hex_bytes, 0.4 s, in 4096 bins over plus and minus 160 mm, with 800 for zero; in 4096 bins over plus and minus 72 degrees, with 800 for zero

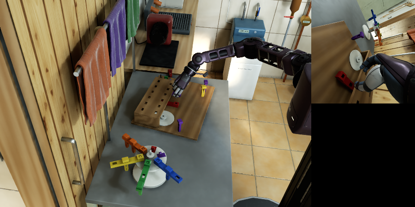R 128 987 1251, -38 91 18, -42 1 -91, 36, tips 12 15 104, 20 63 105, 5 64 105, -8 34 55, -18 32 50. Base. Camera 1093, 1 65 76, 100 -2 0

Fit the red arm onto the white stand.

8F07EB9DB7C47B27B78DC800800800800800800800800800800800800800800800800800800
